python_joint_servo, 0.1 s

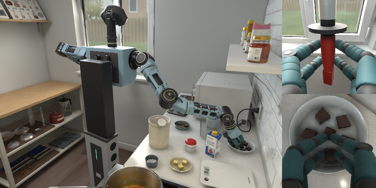R joints -29 41 56 59 58 -54 68, 189 -777 29, 34 -33 -88, -69 -72 0, 3, tips 19 -10 130, 19 9 129, -19 16 131, -19 -16 131. L joints 52 106 -90 132 -50 -53 -136, 472 446 315, 98 20 0, 20 -98 0, 19, tips 19 16 130, 19 -19 130, -19 -18 131, -19 16 131. Torso joints 888. Base. Camera -868 -854 650, 78 54 -33, 57 -82 -1
right.servo_j([-0.509, 0.723, 0.969, 1.037, 1.007, -0.946, 1.193])
right.gripper.move(0.003)
right.move_thumb(0.019, -0.010, 0.130)
right.move_index(0.019, 0.009, 0.129)
right.move_middle(-0.019, 0.016, 0.131)
right.move_ring(-0.019, -0.016, 0.131)
left.servo_j([0.905, 1.849, -1.579, 2.303, -0.869, -0.928, -2.365])
left.gripper.move(0.019)
left.move_thumb(0.019, 0.016, 0.130)
left.move_index(0.019, -0.019, 0.130)
left.move_middle(-0.019, -0.018, 0.131)
left.move_ring(-0.019, 0.016, 0.131)
torso.move(0.888)
base.move(0.000, 0.000, 0.000)

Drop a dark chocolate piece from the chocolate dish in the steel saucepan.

right.servo_j([-0.542, 0.722, 0.997, 1.094, 1.000, -0.987, 1.238])
right.gripper.move(0.004)
right.move_thumb(0.019, -0.011, 0.130)
right.move_middle(-0.019, 0.009, 0.129)
right.move_ring(-0.019, -0.009, 0.129)
left.servo_j([0.905, 1.851, -1.578, 2.305, -0.868, -0.928, -2.366])
left.gripper.move(0.004)
left.move_thumb(0.019, -0.013, 0.114)
left.move_index(0.019, 0.023, 0.102)
left.move_middle(-0.019, 0.025, 0.101)
left.move_ring(-0.019, -0.023, 0.104)
